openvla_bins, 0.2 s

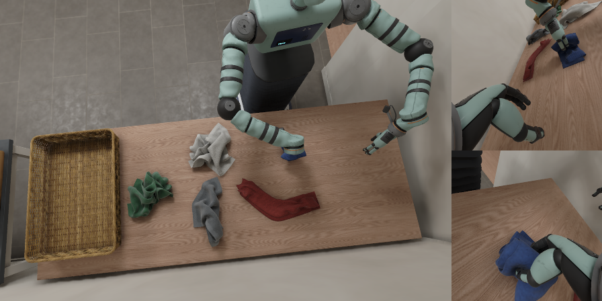R 297 -4 1149, -31 25 92, 93 -13 35, 14, tips 13 28 103, 18 53 105, 4 56 104. L 618 -25 1053, 1 20 98, 61 -78 15, 46, tips 13 -10 105, 18 -69 106, 3 -69 106. Base. Camera 1186, -1 -20 -98

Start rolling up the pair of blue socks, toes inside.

131 127 127 124 106 131 1 128 128 128 128 128 128 128 128 128 128 128 128 128 128 128 145 128 128 128 128 128 128 128 128 128 128 128 128
